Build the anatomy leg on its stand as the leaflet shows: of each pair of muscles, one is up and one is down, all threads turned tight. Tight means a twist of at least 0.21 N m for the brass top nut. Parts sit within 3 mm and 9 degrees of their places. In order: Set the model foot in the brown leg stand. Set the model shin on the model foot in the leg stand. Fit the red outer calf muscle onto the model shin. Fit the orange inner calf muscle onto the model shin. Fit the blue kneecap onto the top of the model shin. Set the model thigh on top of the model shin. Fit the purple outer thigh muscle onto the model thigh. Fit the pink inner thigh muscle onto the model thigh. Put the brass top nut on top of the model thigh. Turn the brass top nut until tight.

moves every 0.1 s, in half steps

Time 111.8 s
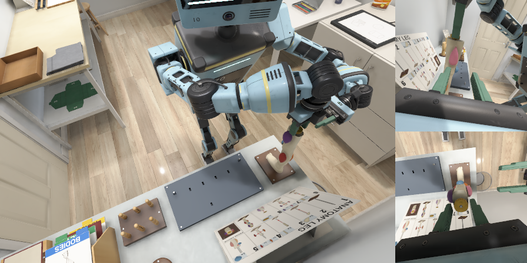C555 R570652350500600500580500560039e495616358 L590666368409510461460500592045e644677465

R500500500498392500500
R500500500500416500500
R498500500500458500500
hold
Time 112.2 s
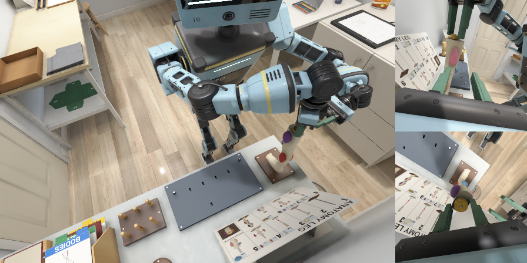C555 R570652350500600500534500594039e496617358 L590666368409510460460500592045e644677465

hold
hold
R500500500500500500461
hold
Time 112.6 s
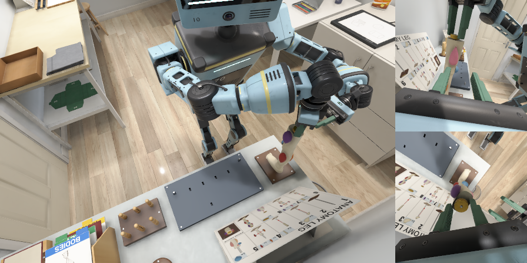C555 R570652350500600500533500595031e495617358 L590666368409510460460500592045e644677465

hold
hold
R500500500500526500500
R500500500500570500500
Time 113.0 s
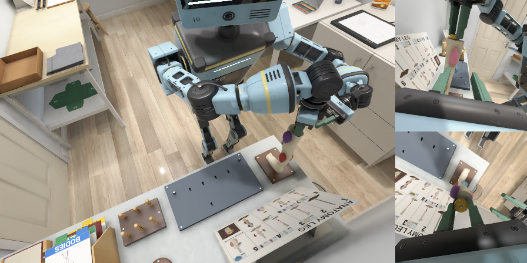C555 R570652350500600500546500589028e495617358 L590666368409510460460500592045e644677465

R500500500500598500500
R500500500500608500500
R500500500500610500500e500484504
R500500500500610500500
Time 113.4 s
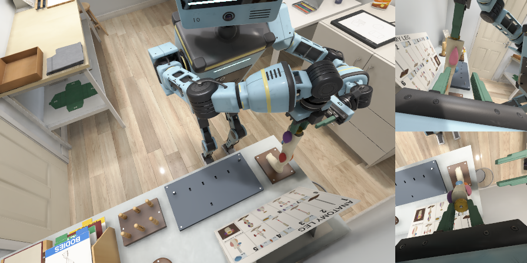C555 R570652350500600500596500528028e495615358 L590666368409510461460500592045e644677465

R500500500500610500500
R500500500500608500500
R500500500500610500500
R500500500500610500500
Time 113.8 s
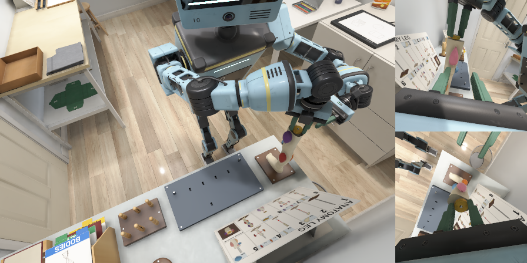C555 R570652350500600500586500449028e495613359 L590666368409510460460500592045e644677465

R500500500500610500500
R500500500500608500500
R500500500500610500500
R500500500500610500500
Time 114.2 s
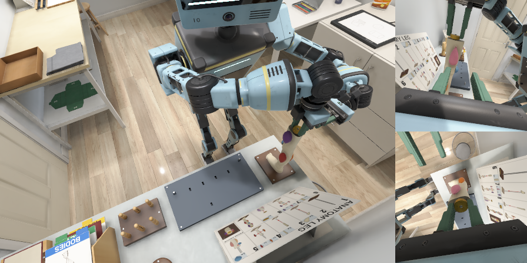C555 R570652350499600500521500402028e494611359 L590666368409510460460500592045e644677465

R500500500500610500500
R500500500500610498500e496482504
R500500500500610498500
R500500500500608500500
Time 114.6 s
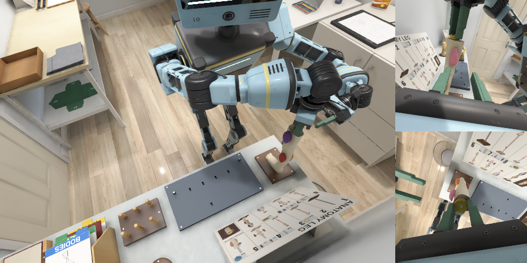C555 R570652350500600499443499418028e494608360 L590666368409510460460500592045e644677465

R500500500500610500500
R500500500500610500500
R500500500500610500500
R502500500500610500500
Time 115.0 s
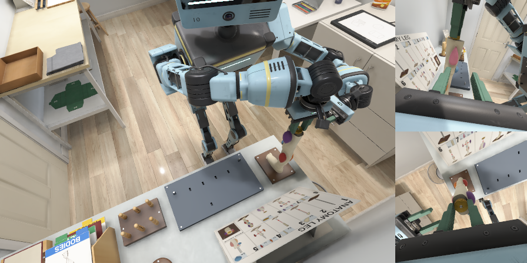C555 R570652350499600499401499487028e494606361 L590666368409510461460500592045e644677465

R502498500500608500500
R502498500500608498500e500480510
R502498500500610498500
R502498500500610498500
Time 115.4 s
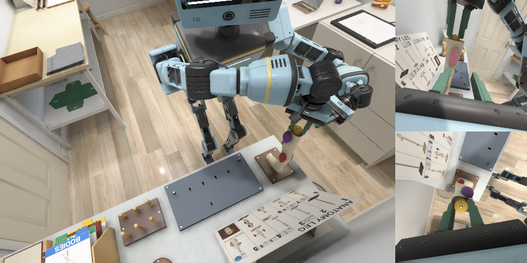C555 R570652350499600500423500564028e494602363 L590666368409510461460500592045e644676465

R502498500500610498500
R502498500500610498500
R502498500500584498511
R502498500500540500500
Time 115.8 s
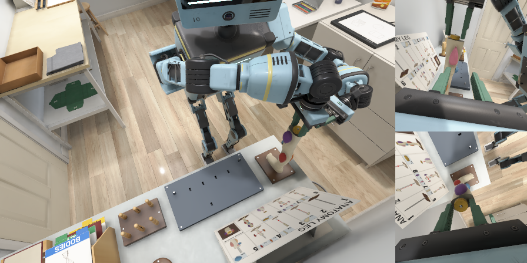C555 R570652350499600500480500598039e494599365 L590666368409510460460500592045e644677465

hold
hold
R500500500500474498500
R500500500500432500500
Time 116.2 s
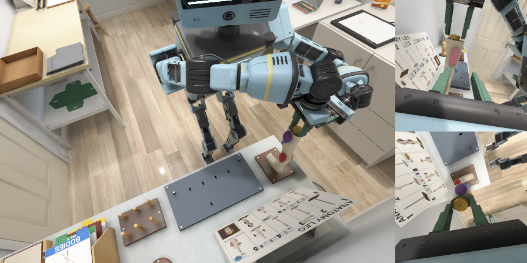C555 R570652350500600500468500595039e494600365 L590666368409510461460500592045e644677465

R500502500500402500500
R500502500500392500500
R500500500498390500500
R500500500498390500500e498510494
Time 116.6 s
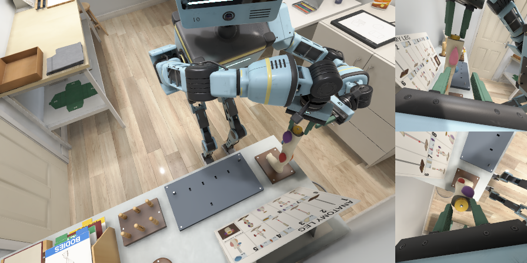C555 R570652350500600499409500542039e494603363 L590666368409510460460500592045e644677465

R498500500500390500500
R498500500500390500500
R500500500500392500500
R500502500500390500500
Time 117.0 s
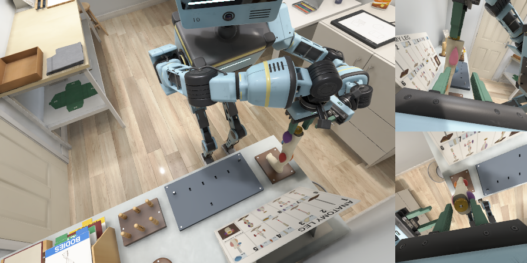C555 R570652350500600500407500462039e494606361 L590666368409510460460500592045e644677465

R500502500500392500500
R500500500498390500500
R500500500498390500500
R500500500500392500500
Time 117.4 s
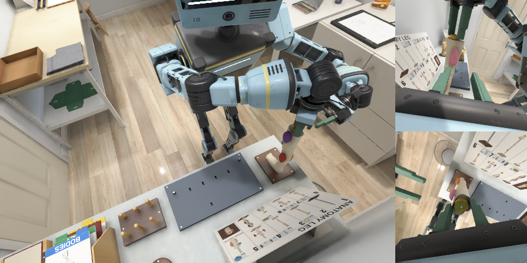C555 R570652350500600500465500406039e494609360 L590666368409510460460500592045e644677465

R500500500500392500500e504504498
R500500500500392500500
R500500500500390500500
R500502500500390500500
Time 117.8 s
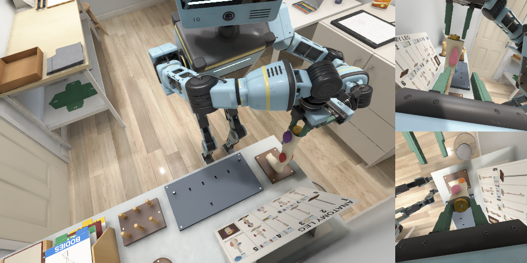C555 R570652350500600500544500410039e494611359 L590666368409510460460500592045e644677465

R500502500500390500500
R500500500500390500500
R500500500500390500500
R500500500498392500500
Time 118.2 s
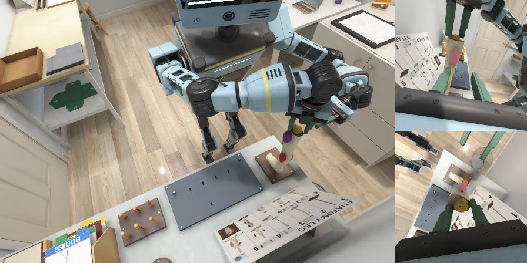C555 R570652350500600500593500463039e495614358 L590666368409510460460500592045e644677465

R500500500498392500500
R500500500500390502500
R500500500500390502500
R500500500500390500500
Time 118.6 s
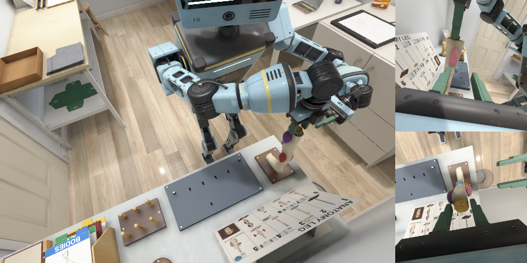C555 R570652350499600500586501551039e495616358 L590666368409510460460500592045e644677465

R500500500500390500500
R500500500500390500500
R500502500500414500500
R500502500500460500500
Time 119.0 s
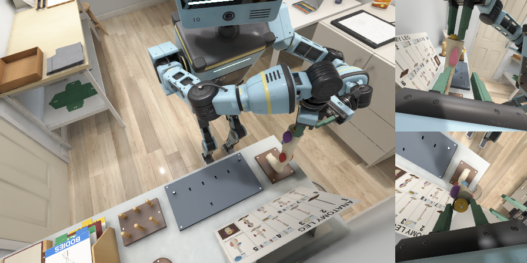C555 R570652350500600500537500593039e496617358 L590666368409510461460500592045e644677465

R500500500
R500498500500500500500
hold
hold
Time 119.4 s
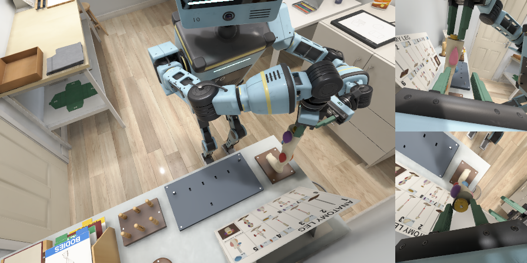C555 R570652350500600500533500594039e496617358 L590666368409510460460500592045e644677465

R500500500500500500461
hold
hold
hold
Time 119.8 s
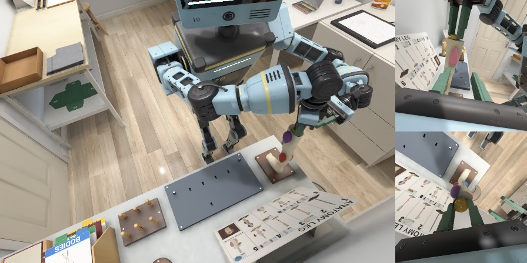C555 R570652350500600500533500594028e496617358 L590666368409510460460500592045e644677465

R500500500500524500500
R500500500500568500500e498488502
R500500500500600500500
R500500500500610500500
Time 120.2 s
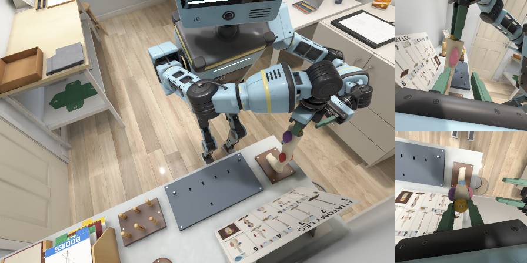C555 R570652350500600500577500564028e495616358 L590666368409510460460500592045e644676465

R500500500500610500500
R500500500500608500500
R500500500500608500500
R500500500500610500500
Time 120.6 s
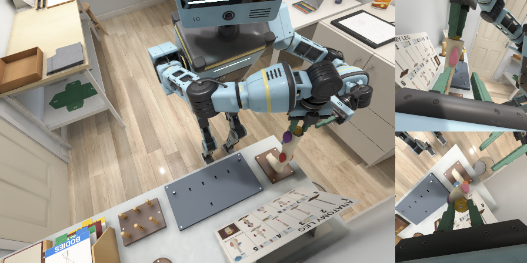C555 R570652350500600500599500488028e495614358 L590666368409510461460500592045e644676465

R500500500500610500500
R500500500500610500500
R500500500500610500500
R500500500500610500500e498482506
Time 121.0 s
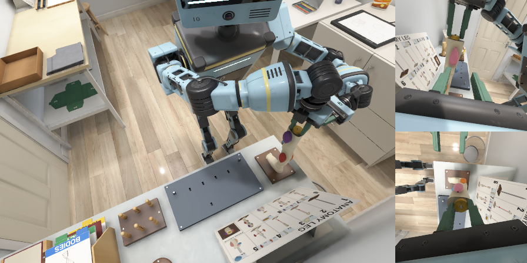C555 R570652350500600500558500419028e495613359 L590666368409510461460500592045e644676465

R500500500500608500500
R500500500500608500500
R500500500500610500500
R500500500500610500500
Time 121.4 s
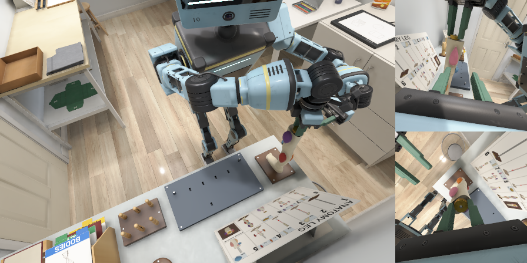C555 R570653350499600500481500402028e494610360 L590666368409510460460500592045e644677465

R502500500500610500500
R502500500500612500500
R500498500500612500500
R500498500500610500500
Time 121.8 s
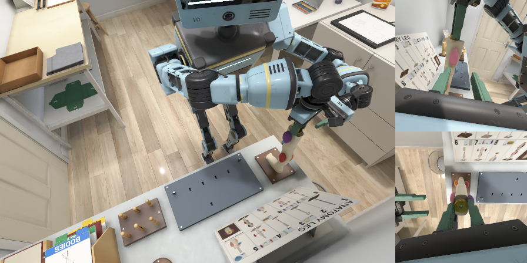C555 R570653350499600500421499439029e494608361 L590666368409510461460500592045e644677465

R500498500500612498500
R500500502500612500500
R500500502500610500500e500480510
R502500500500612500500
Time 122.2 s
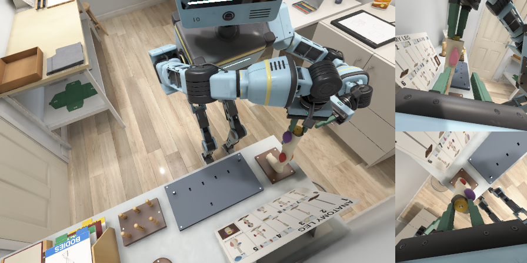C555 R570653350499600499404500526029e494604362 L590666368409510460460500592045e644677465

R502498500500612498500
R502498500500612498500
R500498498500612500500
R500500498500612500500
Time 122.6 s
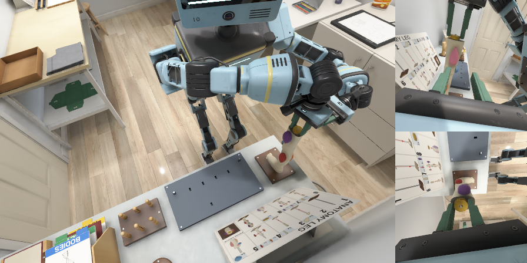C555 R570653350499600500454500589030e494601364 L590666368409510460460500592045e644676465

R500500500500588498500
R500500500500542500500
hold
R500500500500504500500
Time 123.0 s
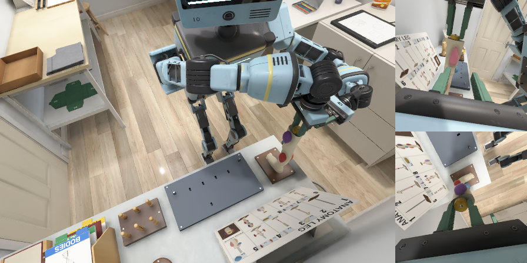C555 R570653350499600499480500598028e494600365 L590666368409510460460500592045e644676465

hold
hold
R500500500500502500518
hold
hold
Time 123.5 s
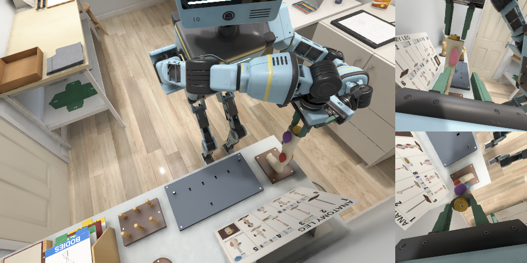C555 R570653350499600500481500598046e494600365 L590666368409510461460500592045e644676465

hold
R498486500
R492464502
R468458503
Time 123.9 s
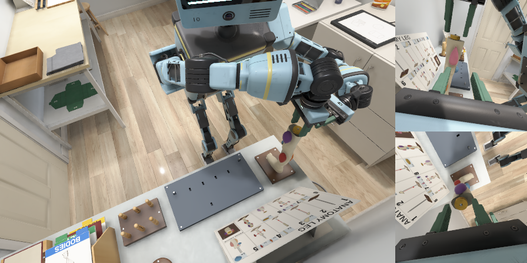C555 R570651350499600499481500598046e494598366 L591666368409510461460500592045e644676465

R430470505
R402482506e398460480
R394488506
R420492506
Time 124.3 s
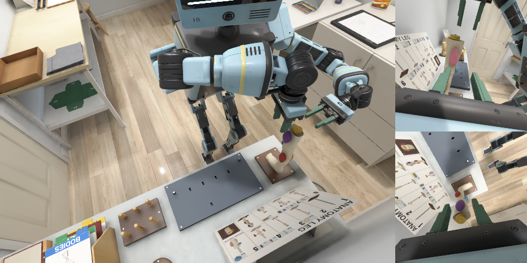C555 R554645351500600499481501598046e474591362 L590666368409510461460500592045e644677465

R460496503
R492500502
hold
hold
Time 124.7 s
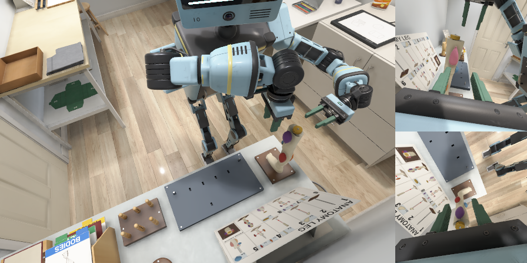C555 R546644352499600499481501598046e469590362 L591666368409509460460500592045e644677465

hold
hold
hold
hold
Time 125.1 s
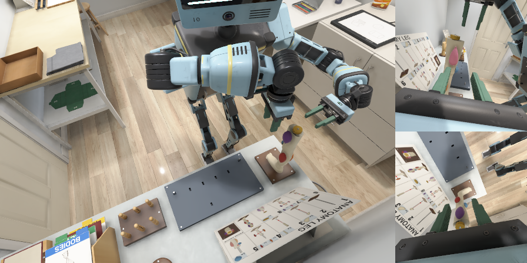C555 R546644352499600499481500598046e469590362 L590666368409510460460500592045e644677465

hold
hold
hold
hold
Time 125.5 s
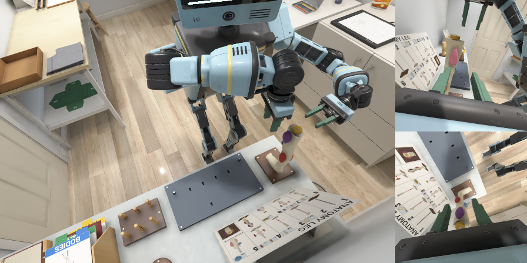C555 R546644352499600500481500598046e469590362 L590666368409510461460500592045e644677465

done
